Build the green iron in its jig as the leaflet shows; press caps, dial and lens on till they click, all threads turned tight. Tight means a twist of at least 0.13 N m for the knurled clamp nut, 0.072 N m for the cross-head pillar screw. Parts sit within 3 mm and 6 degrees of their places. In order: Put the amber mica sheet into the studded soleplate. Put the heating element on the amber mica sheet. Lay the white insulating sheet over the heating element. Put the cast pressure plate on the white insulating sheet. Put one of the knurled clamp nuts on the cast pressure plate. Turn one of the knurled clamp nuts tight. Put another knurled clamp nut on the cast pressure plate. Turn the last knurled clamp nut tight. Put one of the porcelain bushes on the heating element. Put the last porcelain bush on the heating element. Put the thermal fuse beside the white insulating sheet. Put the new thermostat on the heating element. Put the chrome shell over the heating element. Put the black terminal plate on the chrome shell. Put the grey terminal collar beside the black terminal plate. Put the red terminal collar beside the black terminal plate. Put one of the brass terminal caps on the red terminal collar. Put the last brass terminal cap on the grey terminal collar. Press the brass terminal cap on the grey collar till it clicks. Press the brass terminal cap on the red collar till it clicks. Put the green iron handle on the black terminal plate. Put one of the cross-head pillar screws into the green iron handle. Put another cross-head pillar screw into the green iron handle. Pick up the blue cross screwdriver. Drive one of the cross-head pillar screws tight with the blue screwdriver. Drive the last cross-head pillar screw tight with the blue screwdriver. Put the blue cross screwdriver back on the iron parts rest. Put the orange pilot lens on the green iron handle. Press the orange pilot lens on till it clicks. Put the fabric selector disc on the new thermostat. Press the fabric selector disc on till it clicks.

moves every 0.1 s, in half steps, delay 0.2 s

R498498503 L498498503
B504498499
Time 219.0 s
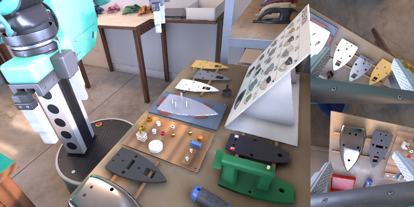C536 R455560321500600500514500599110e362502330 L501560445500600500514500599110e504516538

B516492498
B530484496
B541477494
B547474493
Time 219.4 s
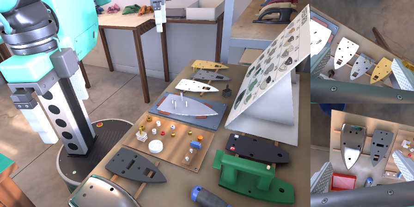C536 R457559319501600500514500599110e364502328 L504559443501600499514501599110e507516536

B546476494
R495494504 B535481495
B522488497
hold
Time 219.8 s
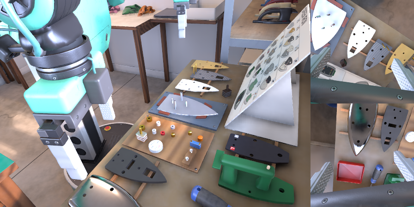C536 R473561303500600501516499599110e378502316 L522561426500600500516500599110e524516521

hold
hold
hold
hold
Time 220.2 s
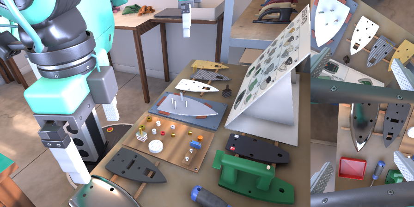C536 R474559302500600500516500599110e381501313 L523559425501600500516500599110e530516517

hold
hold
hold
hold
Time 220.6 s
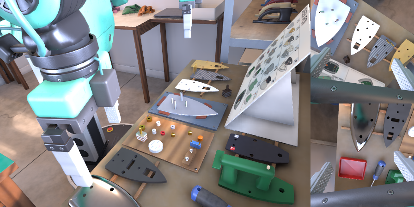C536 R475560301500600501516499599110e382502312 L524560424500600500516500599110e529516517

hold
hold
hold
hold
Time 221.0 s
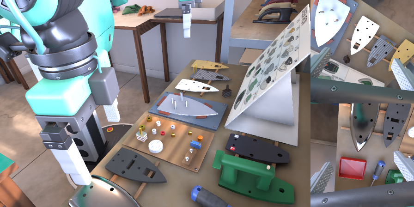C536 R474560301500600501516499599110e382502313 L524560424500600500516500599110e529516517

Re504496498 Le501498498
R498498503e505492496 L498500503e501494498
Re503488495 Le504492498
Re503488495 Le504494498
Re505484496 Le504492498
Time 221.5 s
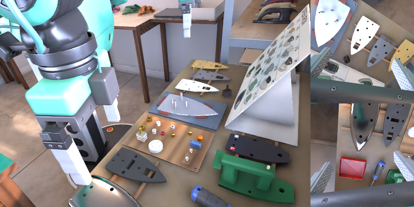C536 R474560301500600501516499599110e382501312 L524560424500600500516500599110e530515517

Re506484494 Le504490498
Re506480494 Le504486498
Re506478494 Le504486498
R496500502e506476494 Le504486498
